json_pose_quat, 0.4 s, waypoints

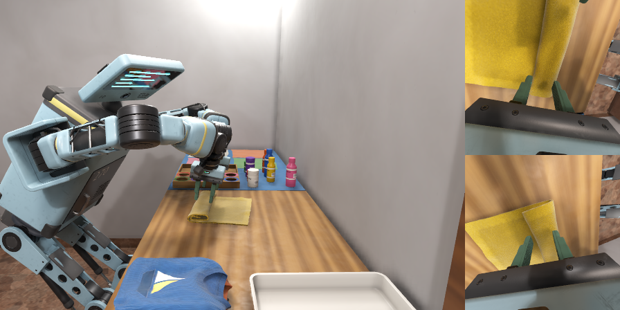R 489 -67 73, -16 12 -98, -99 1 16, 40. L 490 78 71, -16 -12 -98, -99 0 16, 41. Base. Camera 669 -1079 455, -8 97 -22, 100 9 2
{"right": {"position": [0.489, -0.067, 0.073], "rotation": [0.016, 0.697, -0.710, -0.099], "gripper": 0.040}, "left": {"position": [0.490, 0.078, 0.071], "rotation": [0.099, 0.706, -0.701, -0.016], "gripper": 0.041}, "base": [0.000, 0.000, 0.000]}

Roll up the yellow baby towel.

{"right": {"position": [0.457, -0.068, 0.069], "rotation": [-0.106, 0.701, -0.705, 0.022], "gripper": 0.043}, "left": {"position": [0.458, 0.078, 0.068], "rotation": [-0.017, 0.699, -0.707, 0.106], "gripper": 0.044}}
